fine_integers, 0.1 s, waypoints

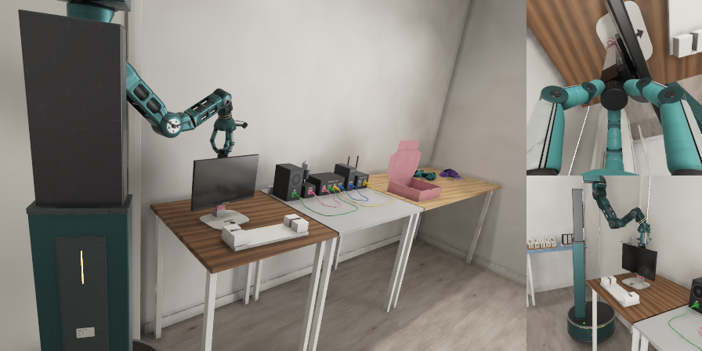R 380 -454 1103, 0 0 -100, -88 48 0, 29, tips 0 -23 152, 19 11 152, -20 12 152. Base. Camera -1034 -208 1408, 92 -29 -27, -27 -96 11
37953,-45425,110258,16057,-26989,-68,2883,0,-2264,15199,1946,1123,15193,-1995,1152,15226,0,0,0

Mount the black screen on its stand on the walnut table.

37955,-45328,110373,12064,-28985,75,3070,0,-2330,15190,2097,1224,15196,-2091,1200,15222,-65,0,2
